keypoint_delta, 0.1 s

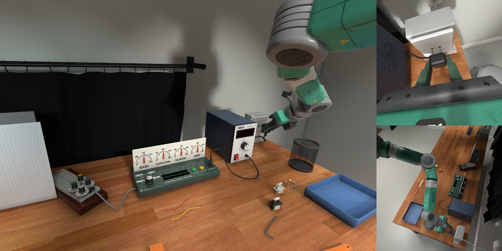R 352 280 754, -29 72 63, 91 0 42, 35. Base. Camera 371, 1 35 94, 100 -4 0

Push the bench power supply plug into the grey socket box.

R497499505534500516472500487
